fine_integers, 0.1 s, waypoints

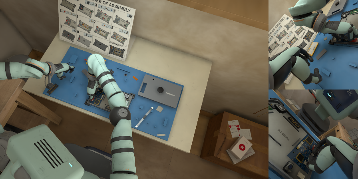R 464 90 13, 0 0 -100, -100 1 0, 4, tips 15 27 91, 15 50 91, 6 38 53. L 484 236 95, 0 -1 -100, -91 42 0, 14, tips 14 -21 91, 14 -58 91, 5 -37 62. Base. Camera 197 -206 996, 35 10 -93, 36 -93 3
46434,8995,1316,-22064,22338,-63,434,1474,2681,9066,1511,4999,9133,557,3751,5335,48388,23569,9451,16886,-26482,96,1418,1430,-2061,9060,1418,-5816,9132,544,-3663,6222,0,0,0

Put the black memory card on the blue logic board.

46488,8961,1197,-22084,22369,-16,0,1474,2981,8966,1511,4699,9033,557,3751,5235,48421,23552,9438,16888,-26483,75,1481,1428,-2027,9061,1436,-5821,9127,545,-3632,6087,-58,0,0
